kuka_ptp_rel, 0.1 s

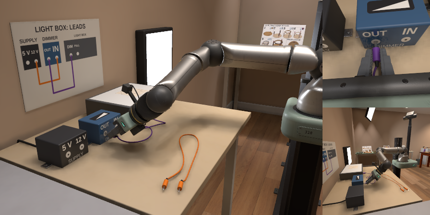R joints 90 86 76 91 -138 82 -79, 429 -586 841, 0 -77 -63, -100 0 0, 13. Torso joints 499. Base. Camera 1092 -58 1220, -83 -44 -33, -47 88 0

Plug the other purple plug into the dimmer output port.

PTP_REL {A1 0.02, A2 0.02, A3 0.06, A4 -0.70, A5 0.10, A6 -0.49, A7 -0.54}
GRIP(0.4)
SET_torso({t1 -0.9})
